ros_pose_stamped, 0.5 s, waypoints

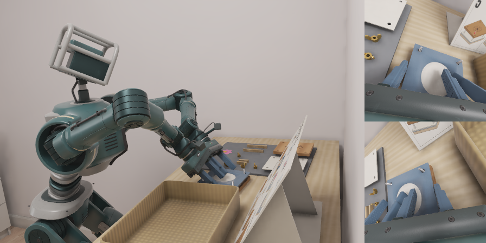R 491 -86 43, 67 1 -75, -37 -87 -34, 38. L 525 -1 46, 67 -35 -65, -35 -93 14, 73. Base. Camera 563 -1142 493, -16 96 -22, 99 14 -9
right_pose: {position: {x: 0.4914, y: -0.0859, z: 0.0428}, orientation: {x: -0.903, y: 0.239, z: -0.343, w: 0.095}}
right_gripper: {position: 0.0379}
left_pose: {position: {x: 0.5253, y: -0.0010, z: 0.0462}, orientation: {x: 0.898, y: -0.136, z: 0.395, w: 0.135}}
left_gripper: {position: 0.0727}
base: {forward: 0.0000, left: 0.0000, turn_left: 0.000}

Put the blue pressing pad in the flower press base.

right_pose: {position: {x: 0.4917, y: -0.0816, z: 0.0381}, orientation: {x: -0.903, y: 0.237, z: -0.344, w: 0.103}}
right_gripper: {position: 0.0356}
left_pose: {position: {x: 0.5221, y: -0.0057, z: 0.0399}, orientation: {x: 0.897, y: -0.139, z: 0.393, w: 0.144}}
left_gripper: {position: 0.0703}
base: {forward: 0.0000, left: 0.0001, turn_left: 0.000}
